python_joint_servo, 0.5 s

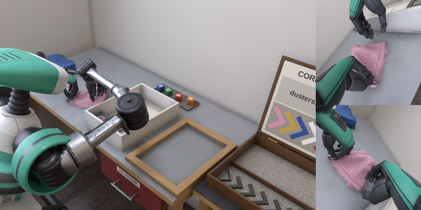R joints 126 12 -90 99 -105 66 -125, 508 154 74, 0 1 -100, 77 63 1, 28, tips 15 25 124, 21 68 125, 4 68 125, -12 68 122, -28 71 109. L joints 87 101 -60 135 92 -56 12, 460 287 28, 0 -1 -100, -90 43 0, 0, tips 14 -42 124, 21 -52 126, 5 -51 124, -12 -47 122, -27 -49 110. Torso joints 89. Base. Camera -164 -936 873, 58 59 -56, 72 -69 2
right.servo_j([2.195, 0.211, -1.572, 1.735, -1.825, 1.154, -2.190])
right.gripper.move(0.028)
right.move_thumb(0.015, 0.025, 0.124)
right.move_index(0.021, 0.068, 0.125)
right.move_middle(0.004, 0.068, 0.125)
right.move_ring(-0.012, 0.068, 0.122)
right.move_little(-0.028, 0.071, 0.109)
left.servo_j([1.526, 1.761, -1.043, 2.354, 1.597, -0.970, 0.208])
left.gripper.move(0.000)
left.move_thumb(0.014, -0.042, 0.124)
left.move_index(0.021, -0.052, 0.126)
left.move_middle(0.005, -0.051, 0.124)
left.move_ring(-0.012, -0.047, 0.122)
left.move_little(-0.027, -0.049, 0.110)
torso.move(0.089)
base.move(0.000, 0.000, 0.000)

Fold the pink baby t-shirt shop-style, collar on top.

right.servo_j([2.190, 0.214, -1.577, 1.747, -1.831, 1.154, -2.181])
left.move_thumb(0.020, -0.081, 0.102)
left.move_index(0.018, -0.027, 0.114)
left.move_middle(0.005, -0.042, 0.120)
left.move_ring(-0.012, -0.048, 0.122)
